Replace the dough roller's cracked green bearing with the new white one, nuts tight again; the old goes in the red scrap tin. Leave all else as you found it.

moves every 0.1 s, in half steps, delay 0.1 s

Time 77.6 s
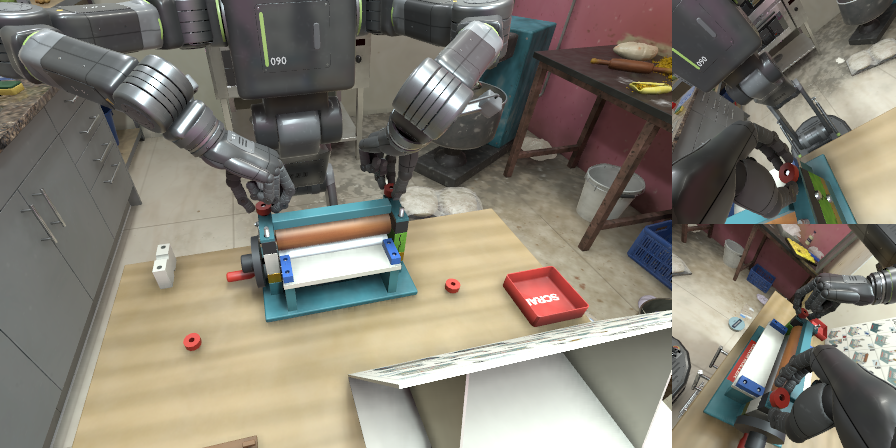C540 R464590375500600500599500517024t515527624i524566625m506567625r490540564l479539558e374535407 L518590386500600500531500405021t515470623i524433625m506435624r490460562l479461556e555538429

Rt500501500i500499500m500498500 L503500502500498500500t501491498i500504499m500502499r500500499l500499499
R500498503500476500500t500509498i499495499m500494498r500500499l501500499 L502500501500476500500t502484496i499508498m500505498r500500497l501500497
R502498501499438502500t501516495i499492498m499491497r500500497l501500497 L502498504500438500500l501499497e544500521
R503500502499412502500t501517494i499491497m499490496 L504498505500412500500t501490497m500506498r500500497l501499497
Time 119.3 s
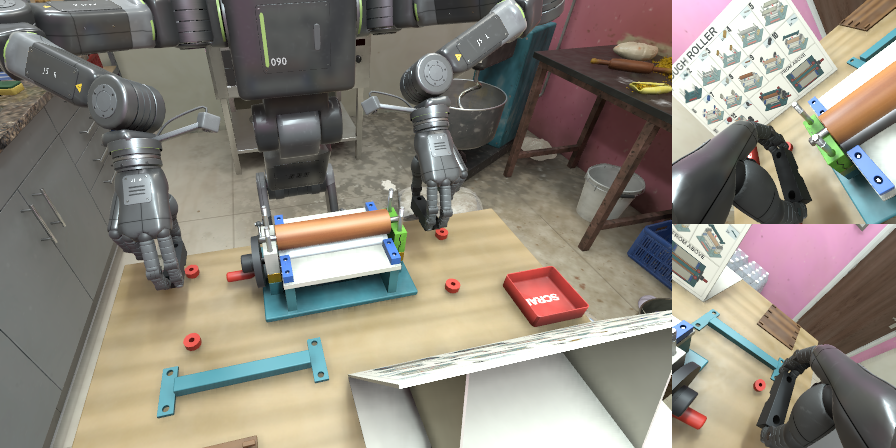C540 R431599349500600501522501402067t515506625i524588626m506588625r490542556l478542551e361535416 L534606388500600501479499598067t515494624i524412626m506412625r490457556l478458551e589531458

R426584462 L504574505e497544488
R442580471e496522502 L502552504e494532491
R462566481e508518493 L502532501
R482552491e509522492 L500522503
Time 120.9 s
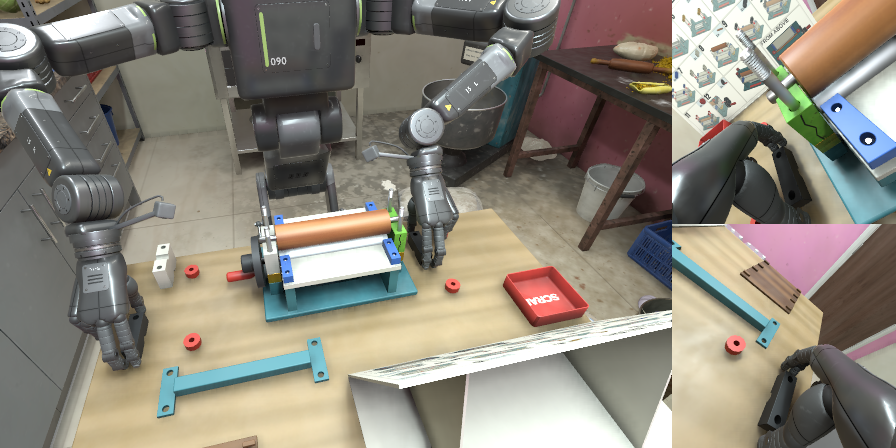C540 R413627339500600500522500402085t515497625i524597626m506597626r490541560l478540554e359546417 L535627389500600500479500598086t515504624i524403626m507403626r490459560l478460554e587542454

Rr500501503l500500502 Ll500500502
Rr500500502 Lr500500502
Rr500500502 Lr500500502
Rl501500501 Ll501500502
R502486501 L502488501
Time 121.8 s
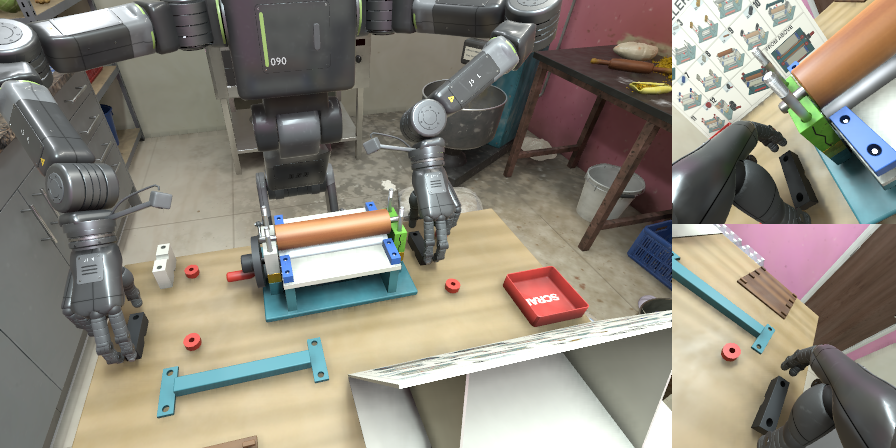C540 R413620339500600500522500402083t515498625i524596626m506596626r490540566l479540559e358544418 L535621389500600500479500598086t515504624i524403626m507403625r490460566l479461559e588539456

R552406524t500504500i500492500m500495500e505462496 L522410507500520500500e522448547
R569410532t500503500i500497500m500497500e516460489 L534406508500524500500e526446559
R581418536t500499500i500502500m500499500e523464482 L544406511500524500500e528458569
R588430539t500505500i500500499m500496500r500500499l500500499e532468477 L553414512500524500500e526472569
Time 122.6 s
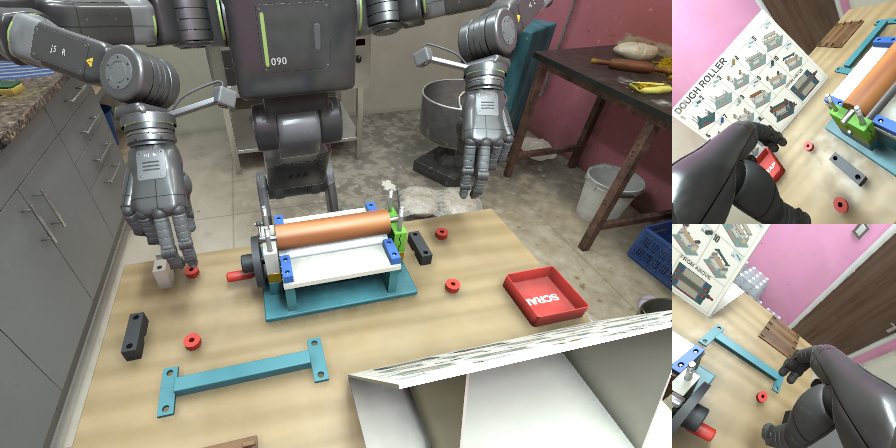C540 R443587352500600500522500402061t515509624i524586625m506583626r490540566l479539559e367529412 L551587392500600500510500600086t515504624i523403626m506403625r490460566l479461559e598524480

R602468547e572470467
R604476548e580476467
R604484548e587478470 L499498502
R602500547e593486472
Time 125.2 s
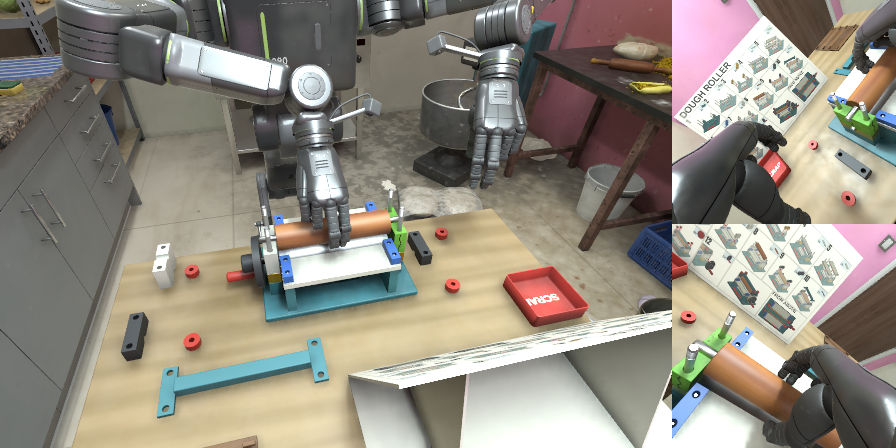C540 R492602374500600500522500402050t515514625i524579625m506578626r490540566l479539560e410532397 L554584393500600500513500599086t515504624i523403626m506403625r490460566l479461559e599524483

Rt500509500i500495500m500494500
Rt500503499i500499500m500497499
Rt501513497i499494499m500493497r500500498l500500498
Rt502522494i499489497m499488495r500500497l500500497
Rt502525493i499487497m499487495
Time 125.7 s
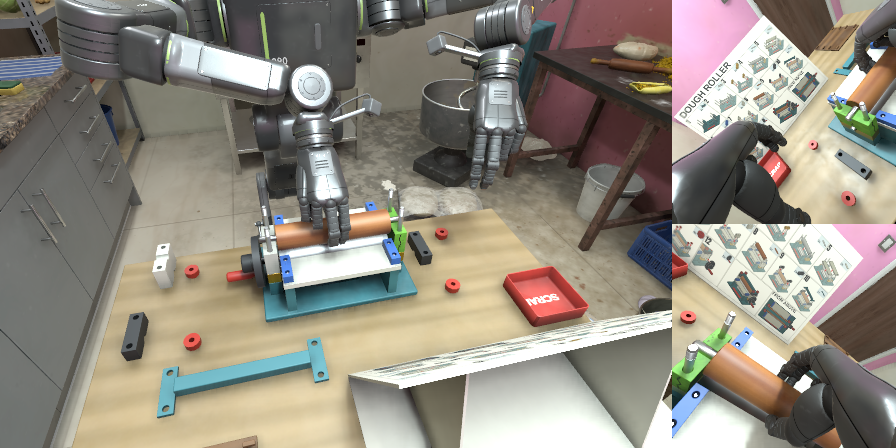C540 R492602374500600500522500402039t515519624i524574626m507573626r490540565l479539559e410532397 L554584393500600500513500599086t515504624i523403626m506403625r490460566l479461559e599524483

Rt502526493i499486497m499485495r500500497l501501497
R496494502r500500497
R496480502l501501498
R499462502r500501497l500500498
R499450502e496472505
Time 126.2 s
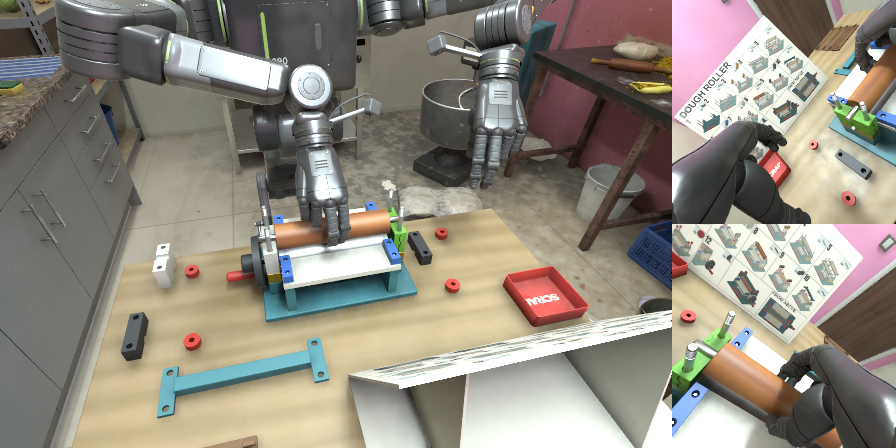C540 R492602374500600500522500402038t515520624i524573625m506572625r490540561l479540555e409532397 L554584393500600500513500599086t515504624i523403626m506403625r490460566l479461559e599524483

R499448502m500486496r500501497l500500498e498468506
R497448500e498472506
R497450500e494478505 L494498501
R492448497i498487497r500501498l500501499e492476507 L476494495500494500500
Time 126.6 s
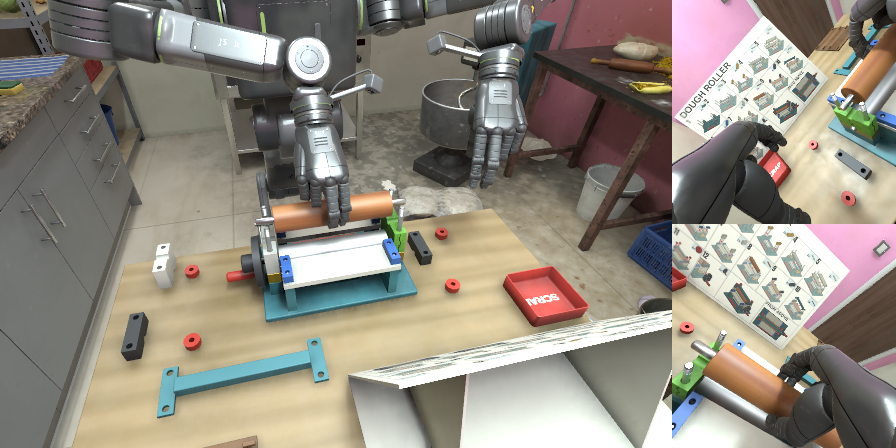C540 R492592374500600500522500402038t515520624i524572625m506572626r490541558l479540553e408526398 L554584393500600500513500599086t515504624i523403626m506403625r490460566l479461559e599524483

R484442488e486470509 L452490487500488500500
R462434467 L427488478500482500500
R441430446 L408490469500478500500
R426436429 L396498465500476500500e438466406
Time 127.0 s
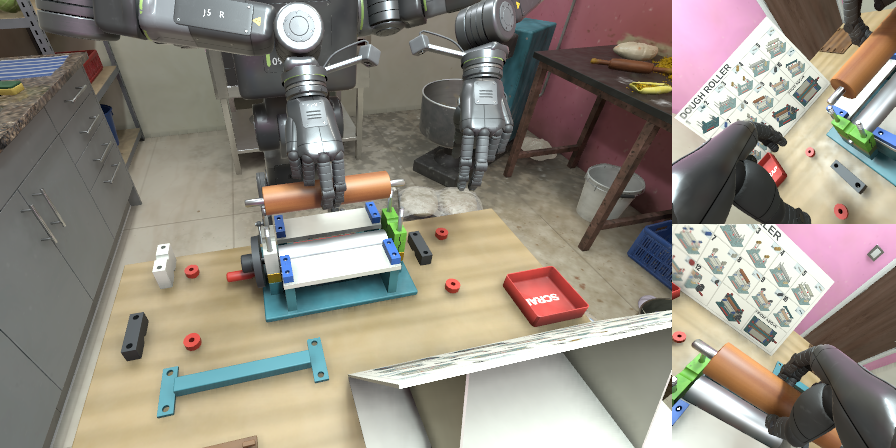C540 R489580371500600500522500402038t515519624i523572625m507572626r490542556l478541551e404520400 L545582390500600500505500600086t515504624i523403626m506403625r490460566l479461559e595520475

R419442422 L396508465500474500500e428472403
R419452422 L416526472500474500500e432492414
R417456420 L436542482500478500500e441508428
R420460423 L464550491500486500500e462518451
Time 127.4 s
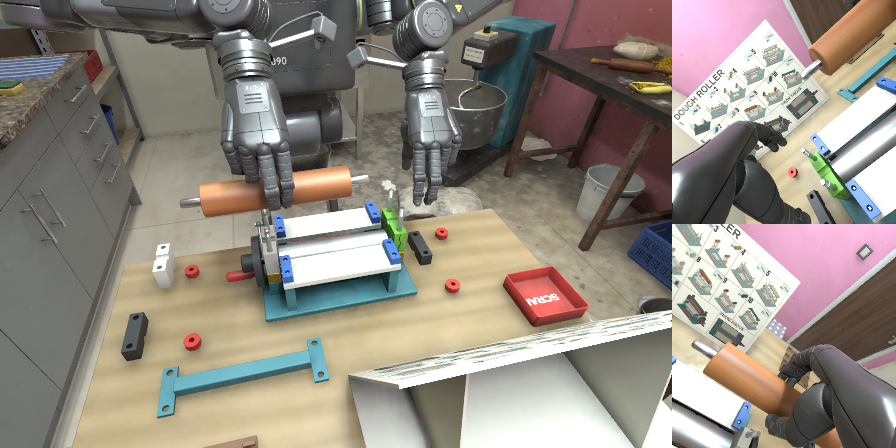C540 R472568354500600500522500402038t515519624i523572625m506572626r490542556l478541551e391519403 L524585382500600501486499599086t515504624i523403626m506403625r490460566l479461559e581515454

R428466429 L488550499497492500500e483524472
R444472445 L500550503497496500500e493526482
R462482464 L502548504
R482488484 L502542504
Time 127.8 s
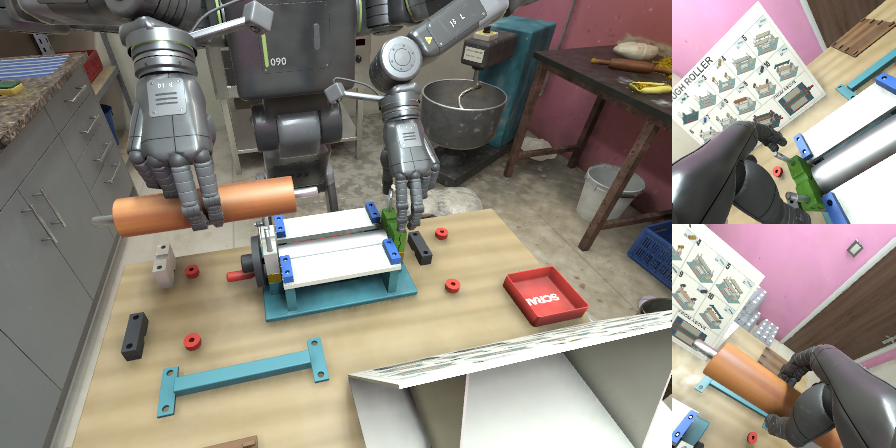C540 R457562338500600501522501402038t515519624i523572625m506572626r490542556l478541551e385520405 L519596380500600500478500598086t515504624i523403626m506403625r490460566l479461559e576520447

L500532503
R502494504 L500518503
hold
hold
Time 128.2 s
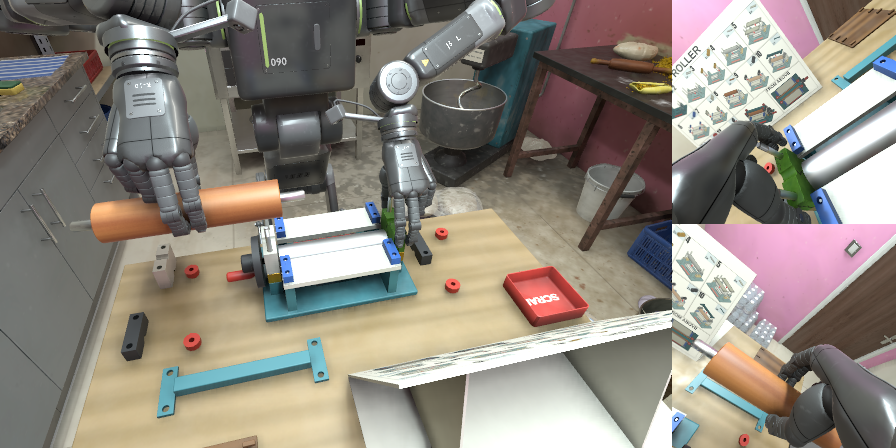C540 R454561335500600500522500402038t515519624i523572625m506572626r490542556l478541551e384520405 L519604380500600500479500598086t515504624i523403626m506403625r490460566l479461559e575524445

R500496503
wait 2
R502494504 L503498502
R505494504
L502498504
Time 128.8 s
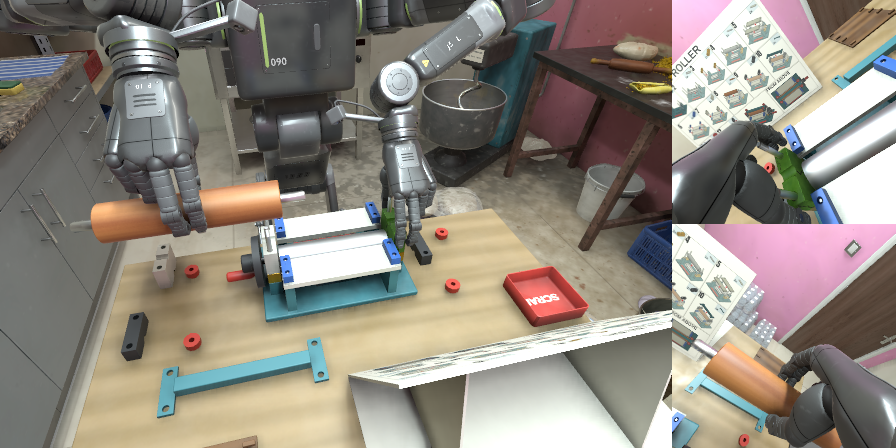C540 R454561335500600500522500402038t515519624i523572625m506572626r490542556l478541551e384520405 L520604380500600500478500598086t515504624i523403626m506403625r490460566l479461559e576524445

R502496504
hold
hold
Lt500495500i500504500m500505500
Lt500489500i500510500m500510500
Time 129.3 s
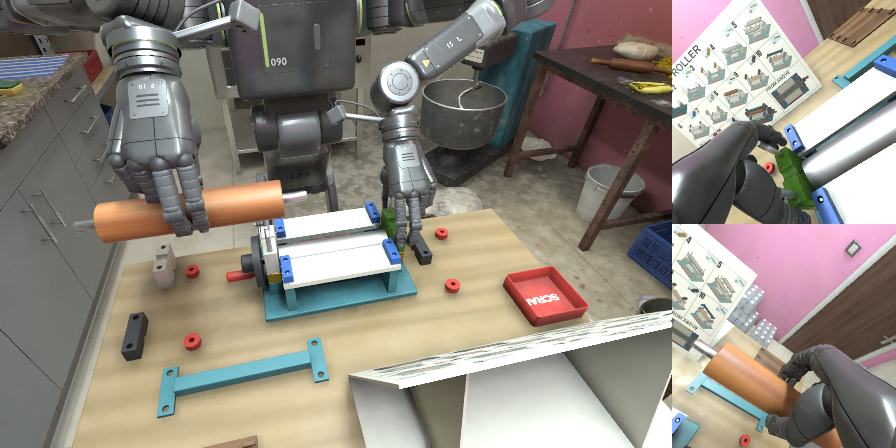C540 R455561335500600500522500402038t515519624i523572625m506572626r490542556l478541551e385521405 L520604380500600500479500598086t515504624i523403626m506403625r490460566l479461559e576524445

Lt500488500i500511500m500512500
Lt500497500i500501500m500501500
Lt500493500i500501500m500502499r500499498l500500499
Lt501484500i500505500m500505499r500500497l500500497
Lt501480499i499509500m500509499r500500497
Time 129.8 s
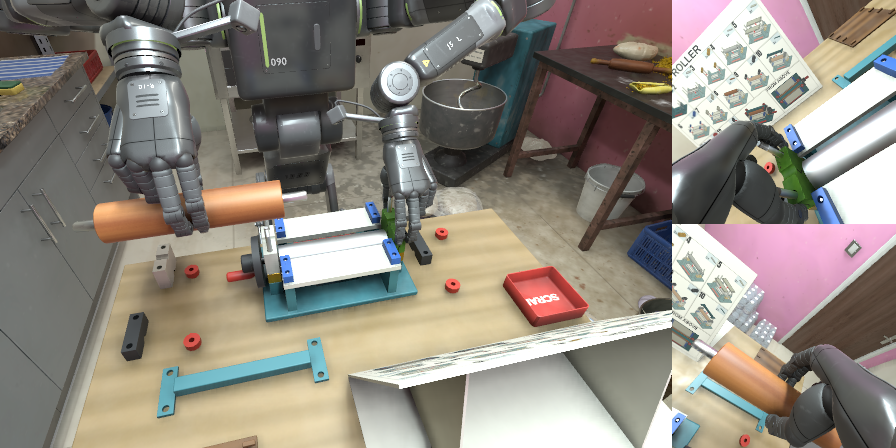C540 R455561335500600500522500402038t515519624i523572625m506572626r490542556l478541551e385521405 L520604380500600500479500598070t515495624i524410626m507410625r490460566l479461559e576524445

Lr500500497l501500497
R500494503t501526493r500501499l500501499 Lt501479499i499511500m499512499r500500497
Lr500500497l501499498
L502490501t501479498i500511500r500500497l500500498
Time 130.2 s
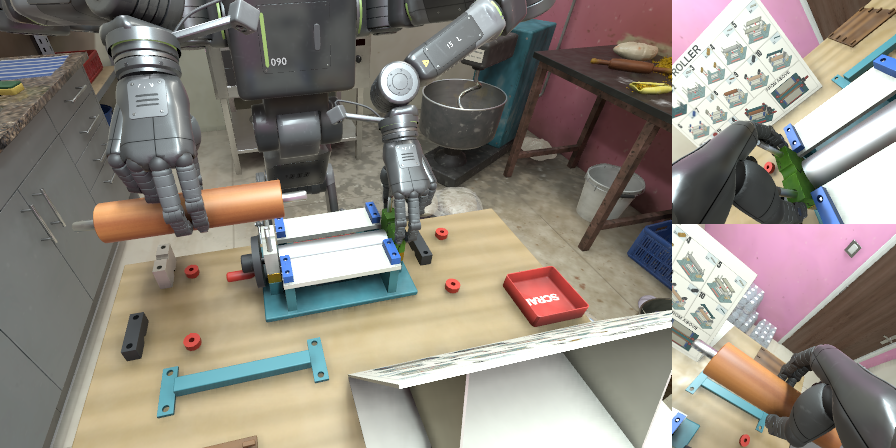C540 R455561335500600500522500402038t515519624i523572625m506572626r490542556l478541551e385521405 L520604380500600500479500598067t515494625i523412625m506412625r490460562l479460555e576524445

L500474503m500511499l500500498
L500460503r500499497l500500498
L500454503e500472510
L500454503
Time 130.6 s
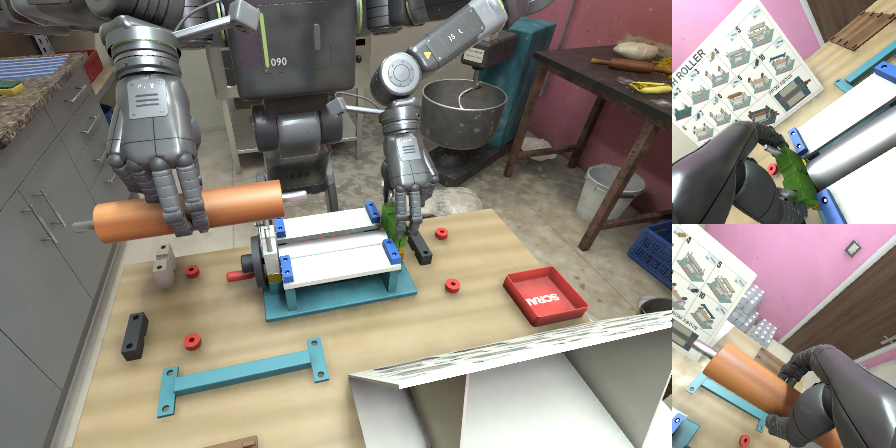C540 R455561335500600500522500402038t515520624i523572625m506572626r490543555l478542550e385520405 L520600380500600500479500598067t515494624i524412626m506412625r491460559l479460553e576522446

L500454503r499499499l500499499
L500456503
L500456503
L500456503r500499499l500499499
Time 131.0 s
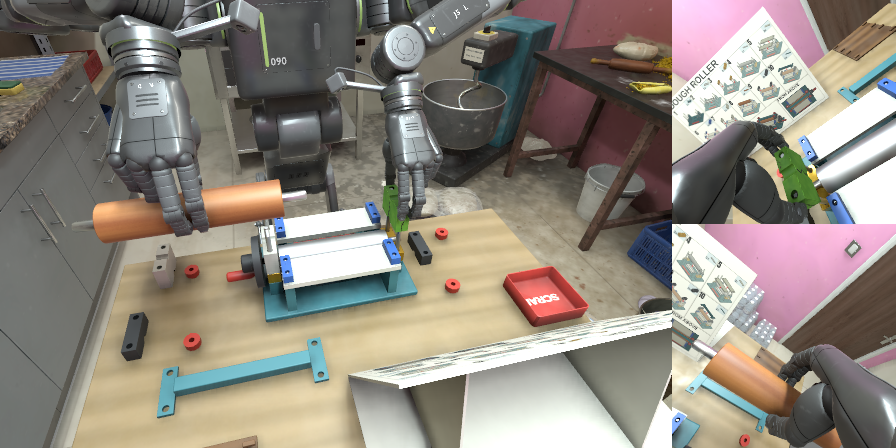C540 R455561335500600500522500402038t515520624i523572625m506572626r490543555l478542550e385520405 L520590380500600500479500598067t515494624i524412626m506412625r490459557l479459552e576517449

L500454503
L502454501e497476510
L506456499500502500500
L521466496500508500500
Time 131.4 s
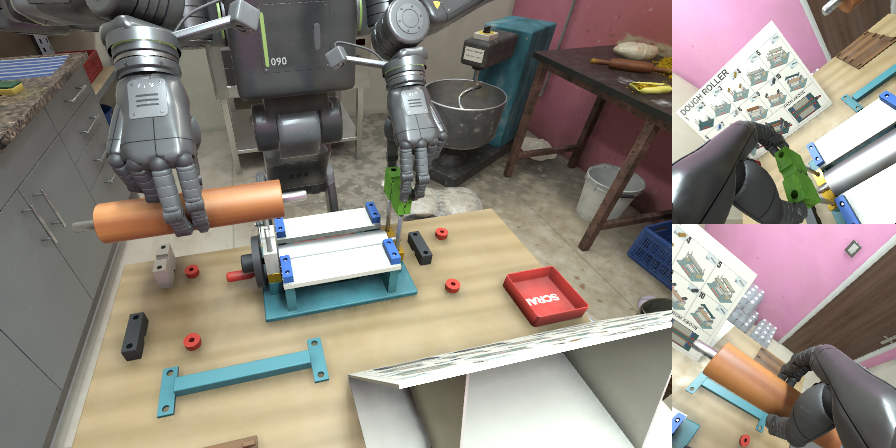C540 R455561335500600500522500402038t515520624i523572625m506572626r490543555l478542550e385520405 L520581380500600500478500598067t515494624i524412626m506412625r490458556l478458551e577512451

L545480486500516500500
L572498477500524500500
L597514468500530500500
L609526464500532500500e544542535
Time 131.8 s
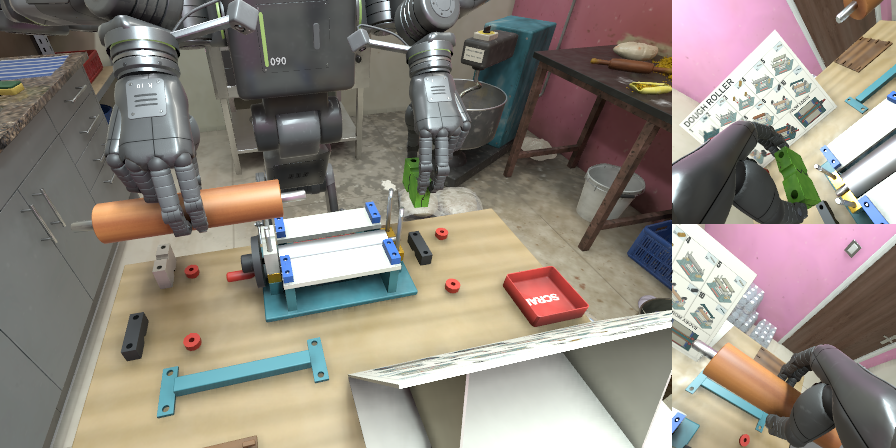C540 R455561335500600500522500402038t515519624i523572625m506572626r490543555l478542550e385520405 L529577377500600500490500599067t515494624i524412626m506412625r490458556l478458551e582514457

L609532464500534500500e534544525
L608536463497536500500e526550515
L605540463497536500500
L601546465498536499500
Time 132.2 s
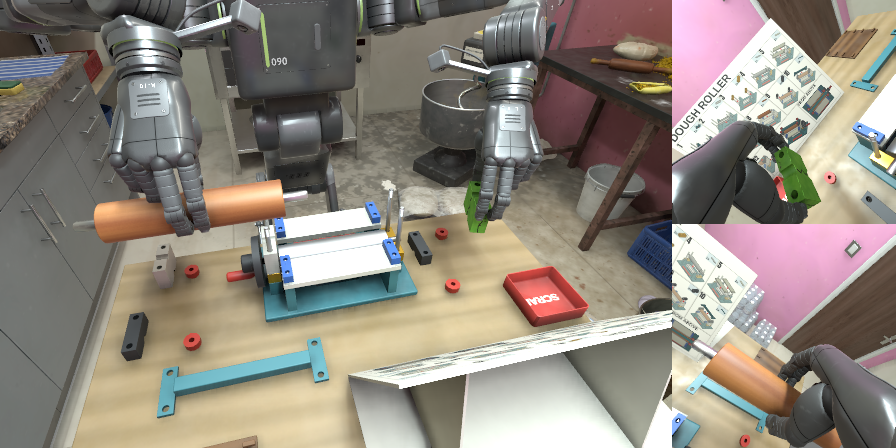C540 R455561335500600500522500402038t515520624i523572625m506572626r490543555l478542550e385520405 L553584368500600501515499599067t515494624i524412626m506412625r490458556l478458551e590524463

L598552466498536499500
L591558468498534499500
L583566472498534499500
L560564480498528499500
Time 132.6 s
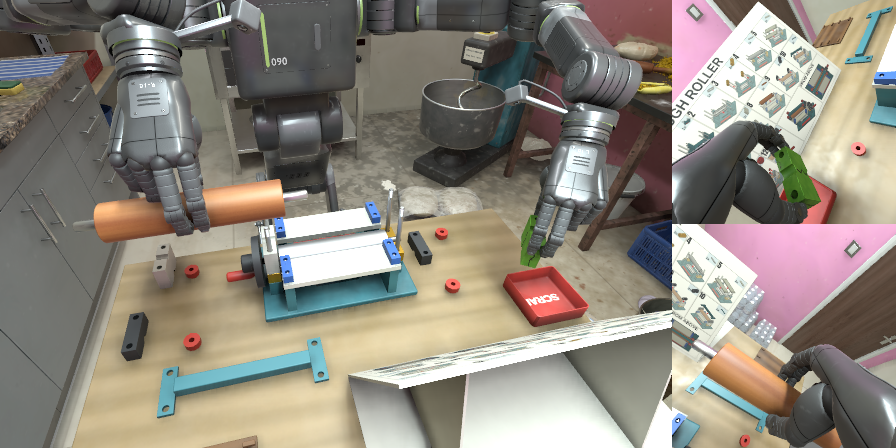C540 R455561335500600500522500402038t515519624i523572625m506572626r490543555l478542550e385520405 L574596361499600501540500592067t515494624i524412626m506412625r490458556l478458551e590538459

L532554491498518499500
L511534498498510496500
L500512503t500479499r500499500
hold
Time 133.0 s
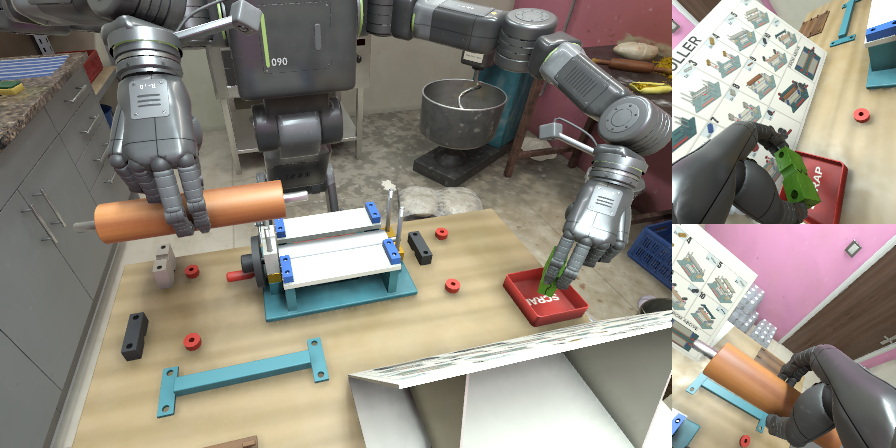C540 R455561335500600500522500402038t515520624i523572625m506572626r490543555l478542550e384520405 L583608357499600500554500584067t515494624i524412626m506412625r490458556l478458551e585549452

hold
hold
hold
hold
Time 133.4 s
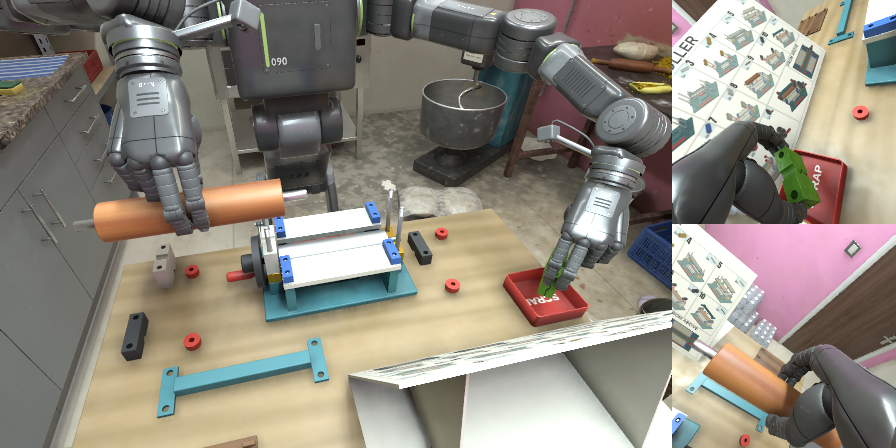C540 R455561335500600500522500402038t515520624i523572625m506572626r490543555l478542550e384520405 L583609358500600500554500584067t515494625i524412626m506412625r490457556l478458551e585549452

L496496502
hold
hold
hold
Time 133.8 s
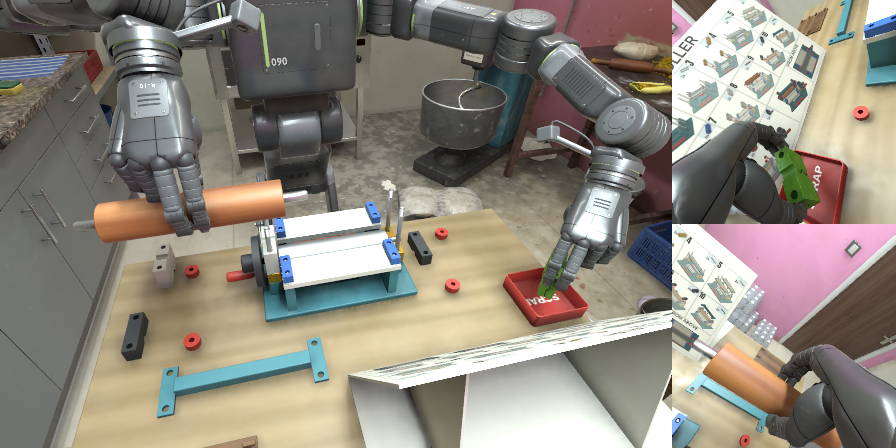C540 R455561335500600500522500402038t515519624i523572625m506572626r490543555l478542550e384520405 L583609358501600500554500584067t515494625i524412626m506412625r490457556l478458551e585549452

L502512501
L506530502
L505540504
L500538503e488518489
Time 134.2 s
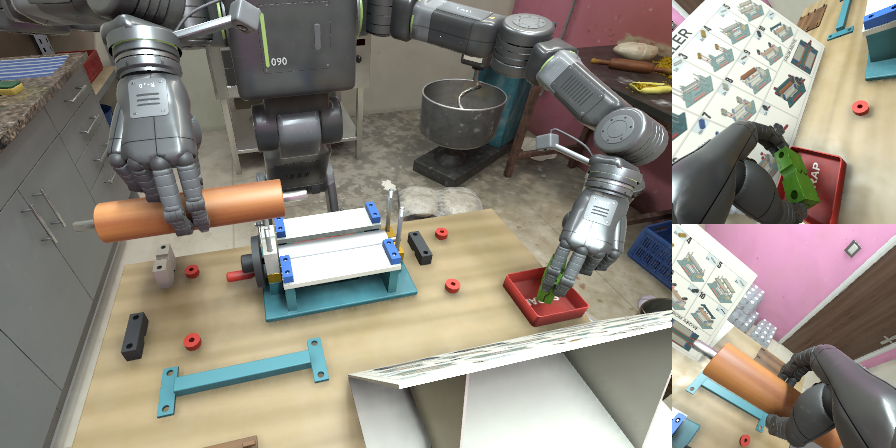C540 R455561335500600500522500402038t515520624i523572625m506572626r490543555l478542550e384520405 L584613358500600500554500584067t515494625i524412626m506412625r490457556l478458551e585551451

L499528502
L498518503t501484499i499507500m500508499
L498508503t500495500i500503500m500503500
Lt500501500i500499500m500499500
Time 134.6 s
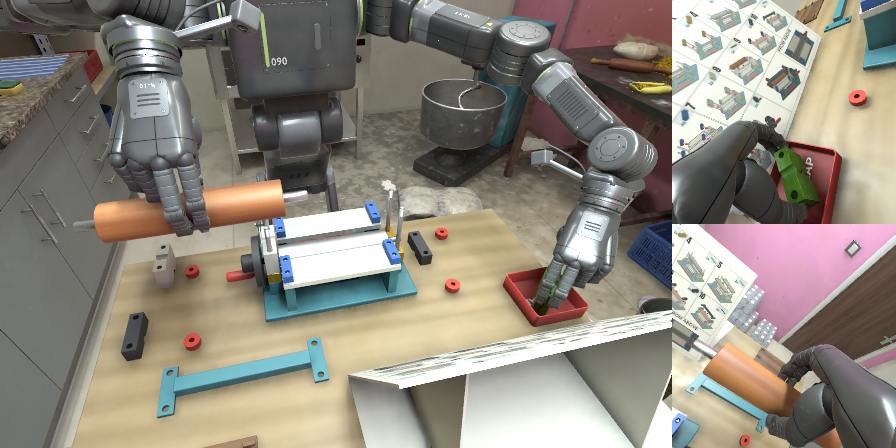C540 R455561335500600500522500402038t515520624i523572625m506572626r490543555l478542550e384520405 L584619357500600500554500584067t515494625i523412626m506412625r490457556l478458551e583554450

Lt500501500
Lt500501500i500498500m500498500
Lt500502500i500497500m500497500
Lt500505500i500494500m500494500r500501501l500501501
Lt500507500i500494500m500493500r500500503
Li500495500r500501504l501502505
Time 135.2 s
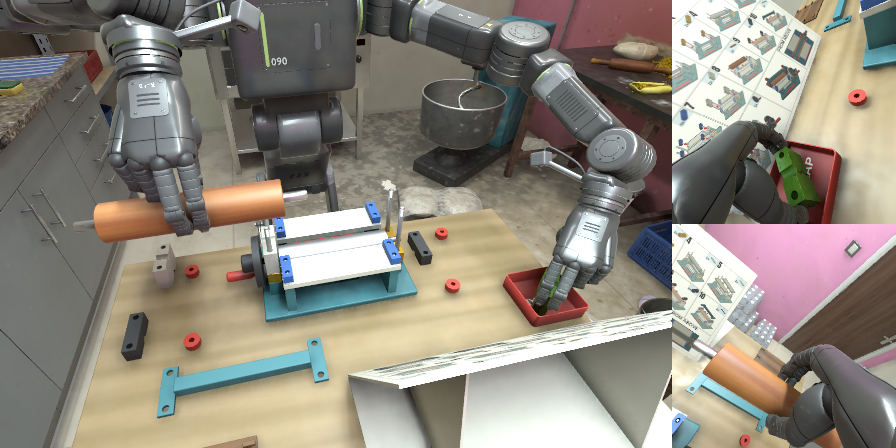C540 R455561335500600500522500402038t515520624i523572625m506572626r490543555l478542550e384520405 L584620357500600500554500584076t515499624i524408626m506408625r490457556l478458551e583554450

Ll500501504
Lr500503504l501501506
Lr500502504
Ll501501503
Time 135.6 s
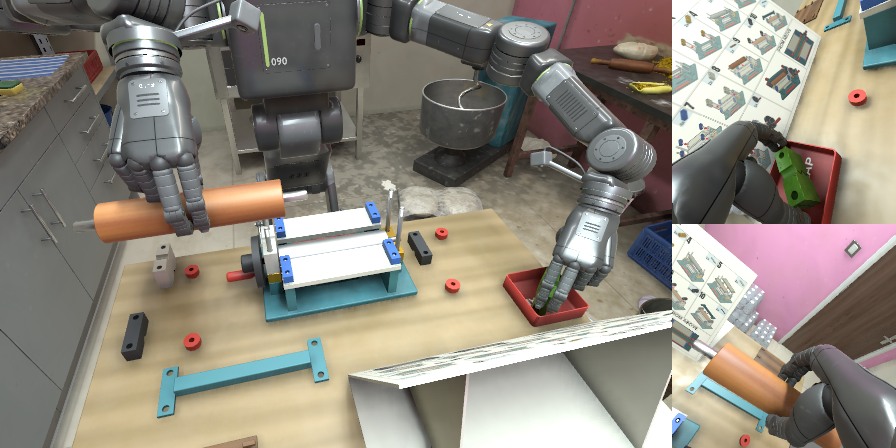C540 R455561335500600500522500402038t515520624i523572625m506572626r490543555l478542550e384520405 L584620357500600500554500584086t515504624i524403626m506403625r490459561l478460556e583554450

Lr500500502
Lr500500502l500500501
L498494503
L496474505
L491452506500498500500
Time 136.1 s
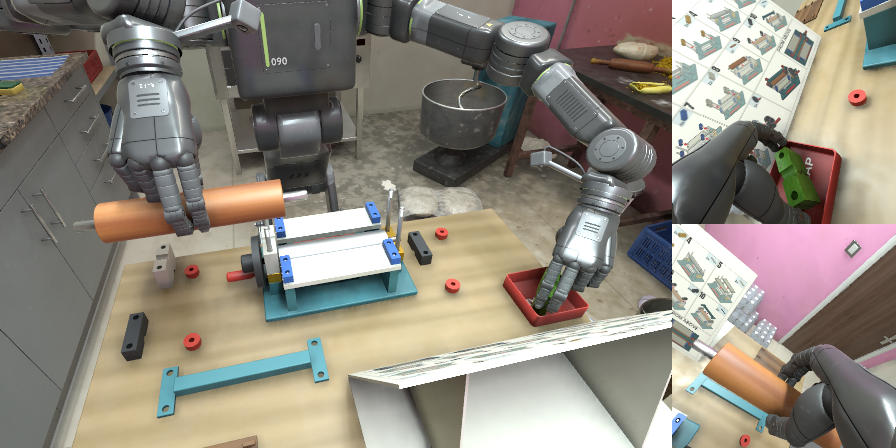C540 R455561335500600500522500402038t515520624i523572625m506572626r490543555l478542550e384520405 L584619357500600500554500584086t515504624i524403626m506403625r490460565l479461559e583554450

L470432507500492500500
L443426512500486500500e525446526
L421426518499484502500e522434527
L405432524500484500500e513438520
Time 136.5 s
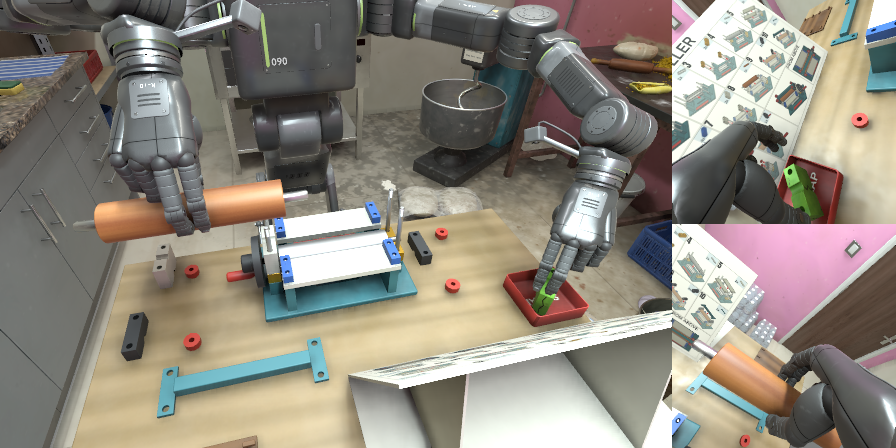C540 R455561335500600500522500402038t515520624i523572625m506572626r490543555l478542550e384520405 L578607358501600500549500587086t515504624i524403626m506403625r490460566l479461560e588546455

L399440522500484500500e501442508
L394448521502484501500
L392452524502484501500
L390454523500482503500
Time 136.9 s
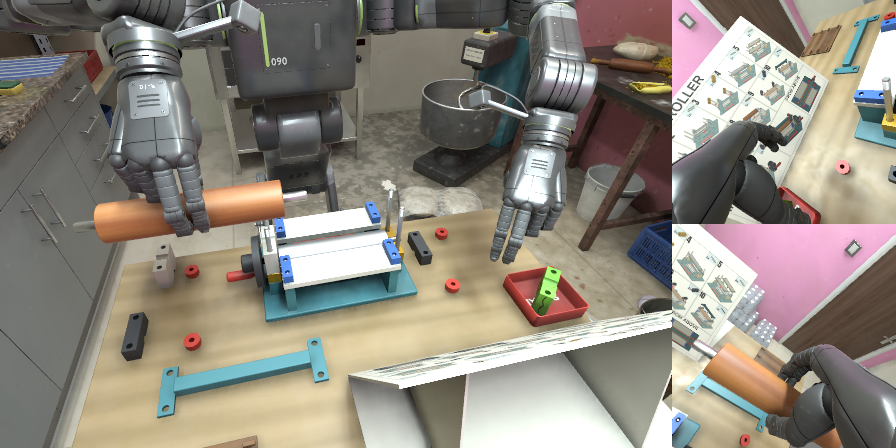C540 R455562335500600500522500402038t515519624i523572625m506572626r490543555l478542550e385521405 L556594363501600500538500592086t515504624i524403626m506403625r490460566l479461560e589532458

L389460525500482503500e468444479
L389462525500484500500
L389464525500484500500
L389470525502482501500
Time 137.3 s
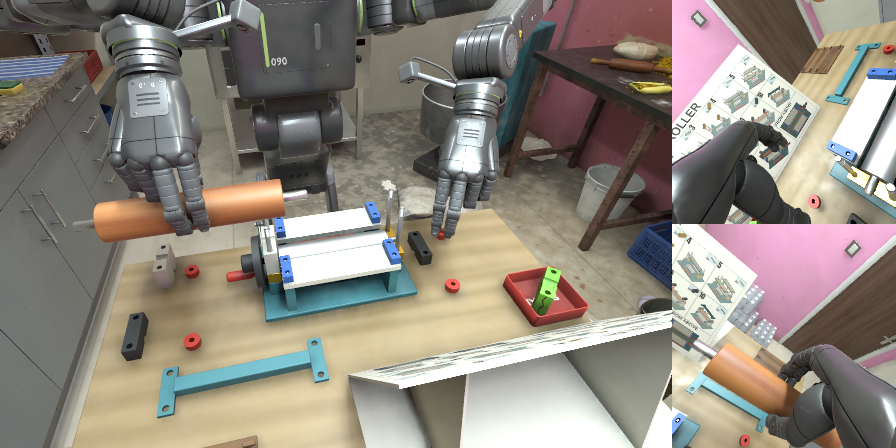C540 R455561335500600500522500402038t515520624i523572625m506572626r490543555l478542550e385520405 L532585367500600500526500596086t515504624i524403626m506403625r490460566l479461560e583520454

L388470523502482501500e437458460
L389472525500484500500e430458460
L385476527500484500500e423462460
L385480527499482502500e416470459
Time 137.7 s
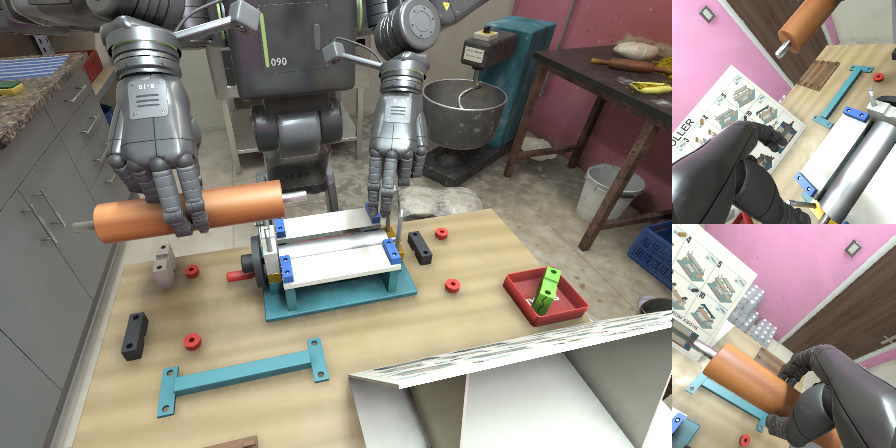C540 R455561335500600500522500402038t515520624i523572625m506572626r490543555l478542550e385520405 L508580371501600500514500599086t515504624i524403626m506403625r490460566l479461560e570511446

L386486525500482500500e410476460
L385490527502484501500e402482461
L386496525502484501500e397484468
L389504525500484500500
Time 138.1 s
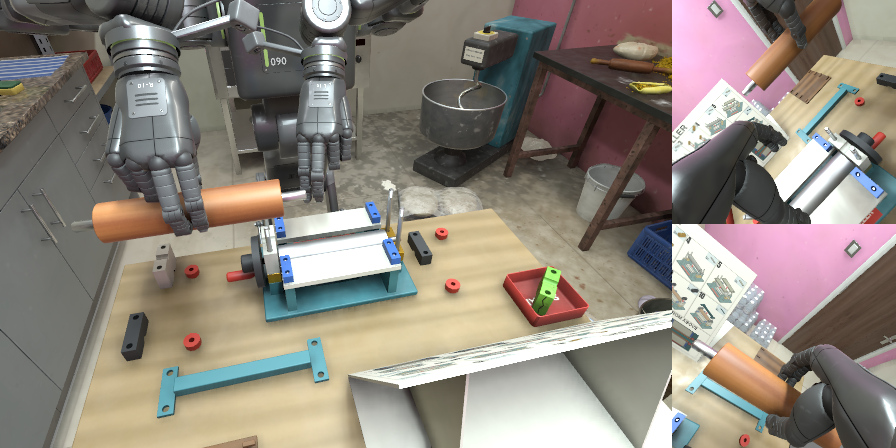C540 R455561335500600500522500402038t515520624i523572625m506572626r490543555l478542550e385520405 L483577376500600500501500600086t515504624i524403626m506403625r490460566l479461560e550505437

L389514525499484502500
L396528525499484502500e407552460
L410548523500484500500e425592454
L431564518500484500500e436606459
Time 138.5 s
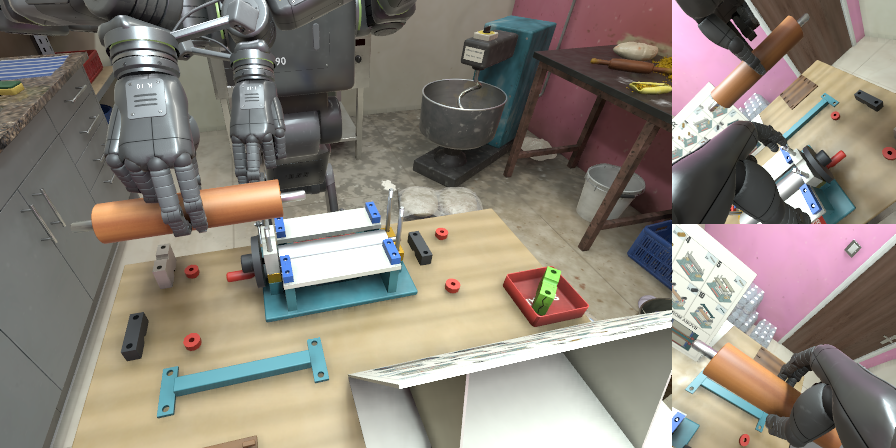C540 R454561335500600500522500402038t515519624i523572625m506572626r490543555l478542550e385520405 L458580381500600500489500599086t515504624i524403626m506403625r490460566l479461560e528508430

L460558510499488502500e458588473
L482542507499494502500e479562484
L496522505e493536492
hold
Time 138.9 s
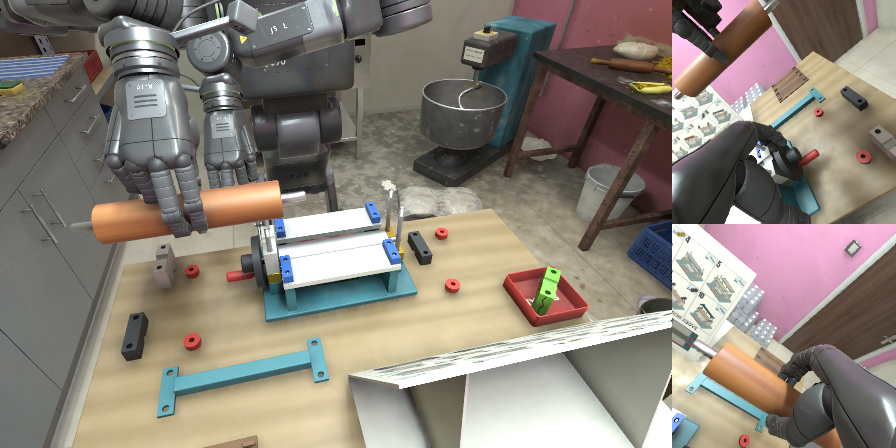C540 R455561335500600500522500402038t515520624i523572625m506572626r490543555l478542550e385520405 L448592382500600501480499598086t515504624i524403626m506403625r490460566l479461560e519527424

hold
hold
hold
hold
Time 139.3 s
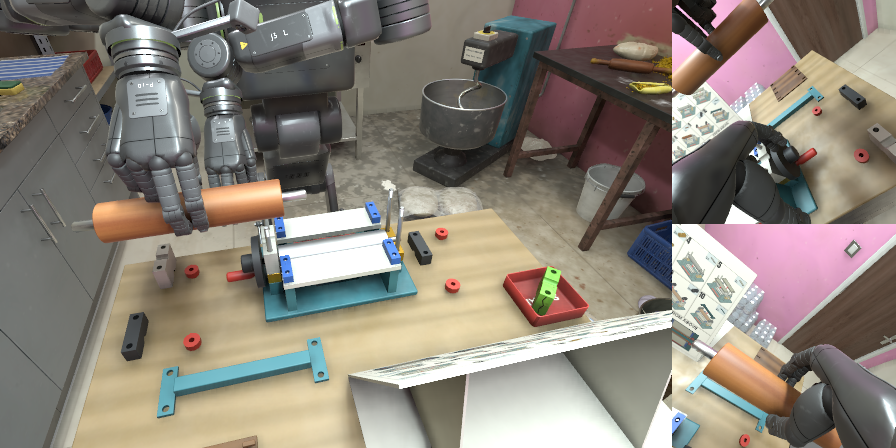C540 R455561335500600500522500402038t515519624i523572625m506572626r490543555l478542550e385520405 L448593383500600500480500598086t515504624i524403626m506403625r490460566l479461560e519528423

L505498504
L506498505
hold
L503498502500498500500
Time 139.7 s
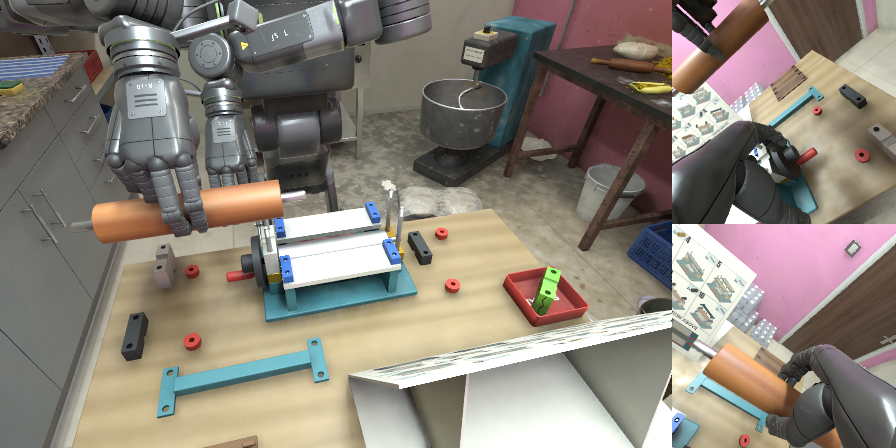C540 R455561335500600500522500402038t515520624i523572625m506572626r490543555l478542550e385520405 L448594383500600500480500598086t515504624i524403626m506403625r490460566l479461560e520528423

hold
hold
B500498500
B500490500
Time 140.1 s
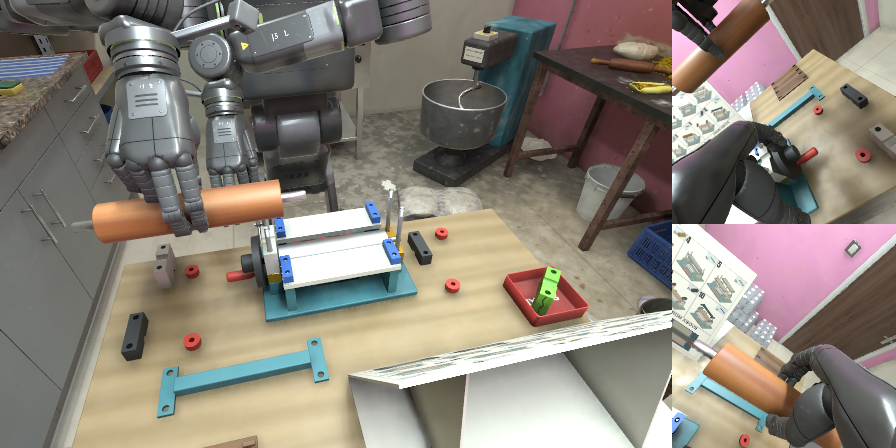C540 R455561335500600500522500402038t515520624i523572625m506572626r490543555l478542550e385520405 L448594383500600501479500598086t515504624i524403626m506403625r490460566l479461560e520528423

B500478500
B499466500
B499457499
B499452499
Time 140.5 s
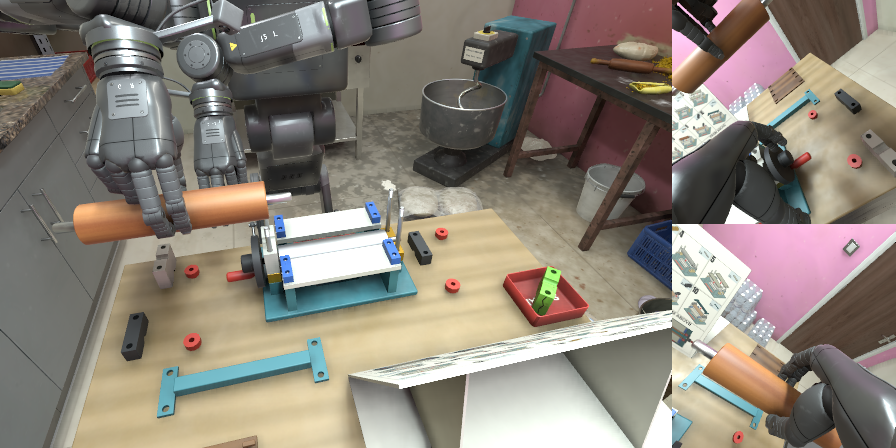C540 R448561334499600500522500402038t515520624i523572625m506572626r490543555l478542550e376520403 L442593381499600500479499598086t515504624i524403626m506403625r490460566l479461560e511529422

B500452500
B500454500
B500460500
B499470500
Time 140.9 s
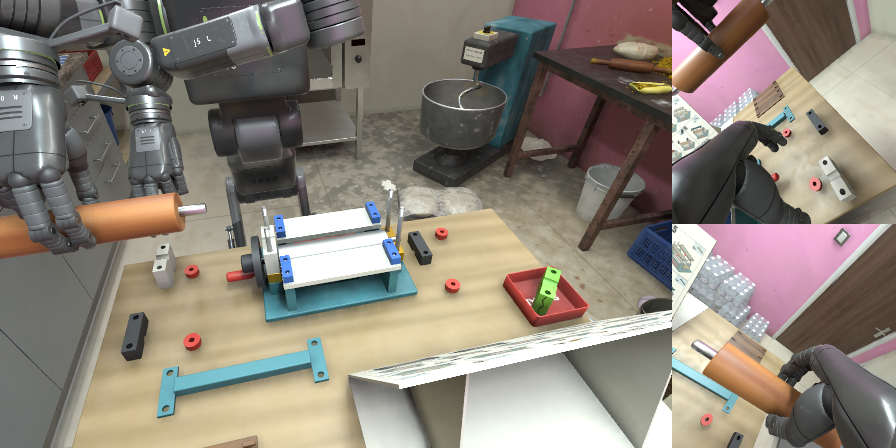C540 R425562329500600500522500402038t515520624i523572625m506572626r490543555l478542550e356520399 L418594376500600501479499598086t515504624i524403626m506403625r490460566l479461560e491529417

B499483500
hold
hold
hold
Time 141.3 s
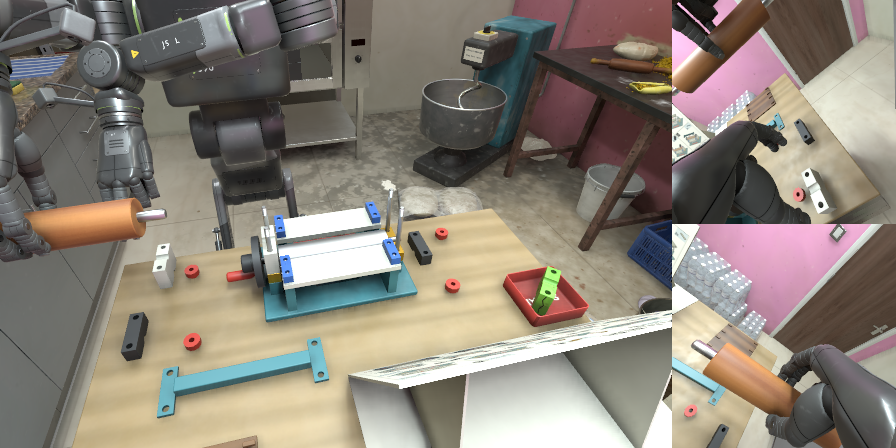C540 R416561327500600500522500402038t515520624i523572625m506572626r490543555l478542550e348520397 L410594374500600500479500598086t515504624i524403626m506403625r490460566l479461560e483528415

hold
hold
hold
hold
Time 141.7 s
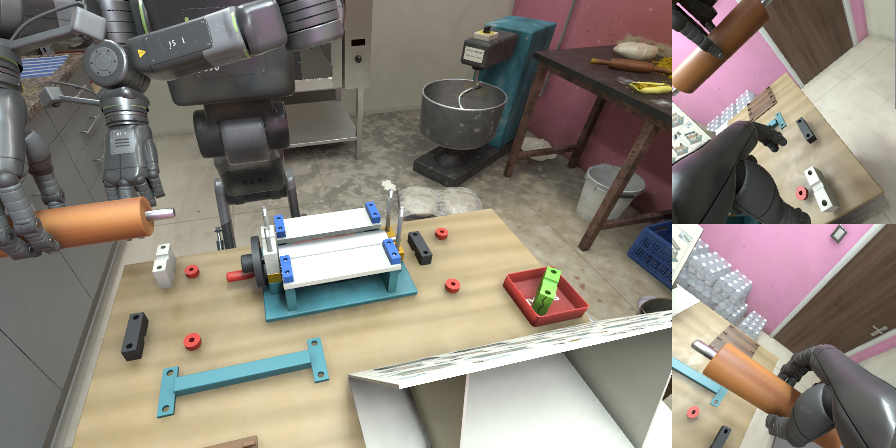C540 R418561327500600500522500402038t515520624i523572625m506572626r490543555l478542550e348520397 L412594375500600501479499598086t515504624i524403626m506403625r490460566l479461560e483529415

hold
hold
hold
L503518502e501526496
